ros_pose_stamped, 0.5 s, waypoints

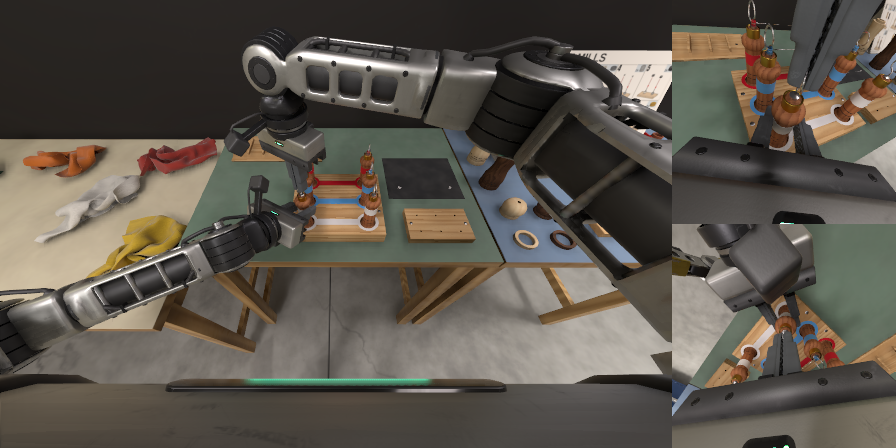R 437 72 168, -2 -3 -100, 58 81 -4, 1. L 439 72 89, 76 -44 -47, -50 -87 0, 27. Base. Head 0 55. Camera 112 0 491, 57 0 -82, 0 -100 0
right_pose: {position: {x: 0.4368, y: 0.0725, z: 0.1676}, orientation: {x: -0.307, y: -0.952, z: 0.018, w: 0.004}}
right_gripper: {position: 0.0014}
left_pose: {position: {x: 0.4393, y: 0.0724, z: 0.0895}, orientation: {x: 0.828, y: -0.221, z: 0.498, w: 0.134}}
left_gripper: {position: 0.0268}
base: {forward: 0.0000, left: 0.0000, turn_left: 0.000}
head: {pan: 0.001, tilt: 0.959}

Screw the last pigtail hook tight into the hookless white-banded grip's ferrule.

right_pose: {position: {x: 0.4366, y: 0.0737, z: 0.1645}, orientation: {x: -0.795, y: -0.606, z: 0.011, w: 0.013}}
right_gripper: {position: 0.0004}
left_pose: {position: {x: 0.4387, y: 0.0724, z: 0.0889}, orientation: {x: 0.828, y: -0.222, z: 0.497, w: 0.135}}
left_gripper: {position: 0.0001}
